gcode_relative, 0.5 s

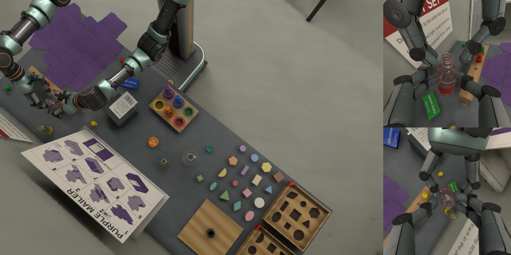R 690 18 259, 11 41 -91, 73 58 35, 34, tips 0 -26 145, 12 25 146, -12 25 146. L 692 39 220, 51 -69 -51, -86 -45 -25, 30, tips 0 23 144, 12 -25 146, -12 -24 146. Base. Camera 564 644 1303, -13 -10 -99, -62 78 0

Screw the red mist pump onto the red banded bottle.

T1 G91 G1 X-10.7 Y-36.4 Z34.4 A-2.9 B-2.0 C10.5 S34.2
T2 G91 G1 X-0.5 Y0.1 Z0.4 A0.0 B0.0 C0.0 S15.0
